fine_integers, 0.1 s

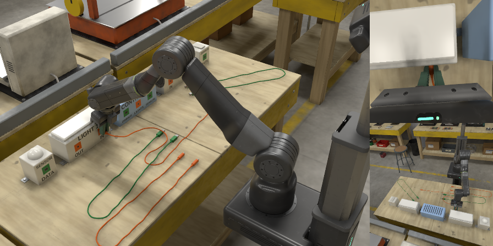R 739 86 919, 26 0 -97, 1 -100 0, 11. Base. Camera -352 975 1987, 49 -63 -61, -80 -60 -2
73924,8570,91913,31142,103,4038,1136,0,0,0

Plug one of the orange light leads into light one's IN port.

74071,8542,91904,31065,107,4423,3036,50,2,-2
